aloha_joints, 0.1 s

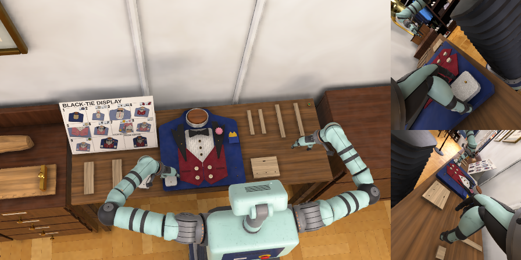R joints 21 77 -10 106 137 -91 -28, 400 -338 1000, -1 0 -100, 21 98 0, 40, tips 13 3 104, 12 76 105, 6 36 63. L joints 34 85 -51 115 130 -59 -54, 349 279 894, 1 -1 -100, 0 100 -1, 46, tips 13 1 105, 13 -80 106, 6 -36 59. Torso joints 280. Base. Camera -230 284 2761, 40 -7 -91, -11 -99 3
[0.589, 1.479, -0.882, 2.008, 2.264, -1.022, -0.936, 0.57, 0.013, 0.001, 0.105, 0.013, -0.080, 0.106, 0.006, -0.036, 0.059, 0.374, 1.352, -0.181, 1.852, 2.399, -1.593, -0.486, 0.50, 0.013, 0.003, 0.104, 0.012, 0.076, 0.105, 0.006, 0.036, 0.063, 0.280, 0.000, 0.000, 0.000]

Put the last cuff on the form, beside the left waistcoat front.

[0.599, 1.502, -0.871, 2.023, 2.288, -1.034, -0.926, 0.57, 0.013, 0.001, 0.105, 0.013, -0.080, 0.106, 0.006, -0.036, 0.062, 0.373, 1.352, -0.180, 1.852, 2.399, -1.593, -0.487, 0.50, 0.013, 0.003, 0.104, 0.012, 0.076, 0.105, 0.006, 0.036, 0.062, 0.280, 0.000, 0.000, 0.000]
